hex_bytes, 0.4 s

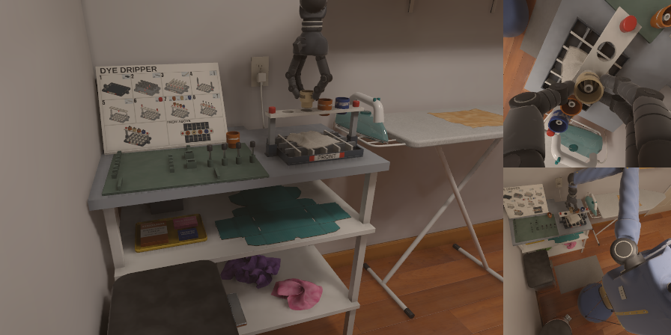R 176 201 1073, 1 100 1, -73 0 69, 36, tips 0 -30 176, 15 30 178, -15 29 178. Base. Camera 402, 0 39 92, 100 0 0

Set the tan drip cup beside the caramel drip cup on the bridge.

8078008467DE80F800DB4800800800800800800800800800800800800
